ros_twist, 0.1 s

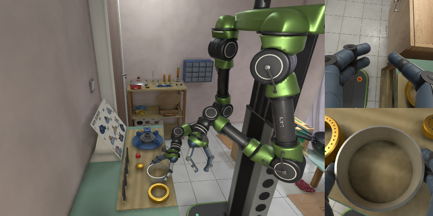R 453 6 35, 67 30 -68, 41 -91 0, 116, tips 0 -68 145, 12 66 147, -12 65 147. L 292 220 231, 0 67 -74, 100 0 0, 26, tips 0 22 145, 12 -21 146, -12 -21 146. Base. Camera 519 831 784, -9 -91 -40, -99 10 0

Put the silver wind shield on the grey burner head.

right_twist: {linear: {x: 0.000, y: 0.000, z: 0.000}, angular: {x: 0.00, y: 0.00, z: 0.00}}
right_gripper: {position: 0.098}
right_thumb: {thumb_x: 0.000, thumb_y: 0.078, thumb_z: 0.001}
right_index: {index_x: 0.000, index_y: -0.050, index_z: 0.000}
right_middle: {middle_x: 0.000, middle_y: -0.051, middle_z: -0.001}
left_twist: {linear: {x: 0.000, y: 0.000, z: 0.000}, angular: {x: 0.00, y: 0.00, z: 0.00}}
left_gripper: {position: 0.026}
left_thumb: {thumb_x: 0.000, thumb_y: 0.000, thumb_z: 0.000}
left_index: {index_x: 0.000, index_y: 0.000, index_z: 0.000}
left_middle: {middle_x: 0.000, middle_y: 0.000, middle_z: 0.000}
cmd_vel: {linear: {x: 0.000, y: 0.000}, angular: {z: 0.00}}
